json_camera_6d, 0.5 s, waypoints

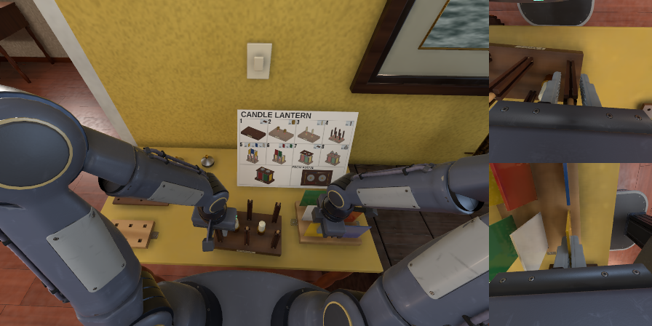R 235 203 657, 0 62 78, -4 78 -62, 2. L -78 204 636, 0 62 78, -99 -9 7, 30. Base. Camera 1528, 0 -62 -78
{"right": {"position": [0.235, 0.203, 0.657], "rotation": [0.999, 0.026, -0.026, -0.037, 0.782, -0.622], "gripper": 0.002}, "left": {"position": [-0.078, 0.204, 0.636], "rotation": [-0.114, 0.776, -0.621, -0.993, -0.091, 0.069], "gripper": 0.030}, "base": [0.000, 0.000, 0.000]}

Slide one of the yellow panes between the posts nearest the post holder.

{"right": {"position": [0.216, 0.147, 0.588], "rotation": [0.992, 0.099, -0.084, -0.130, 0.777, -0.616], "gripper": 0.000}, "left": {"position": [-0.086, 0.153, 0.579], "rotation": [-0.114, 0.776, -0.621, -0.993, -0.091, 0.069], "gripper": 0.060}, "base": [0.000, 0.000, 0.000]}
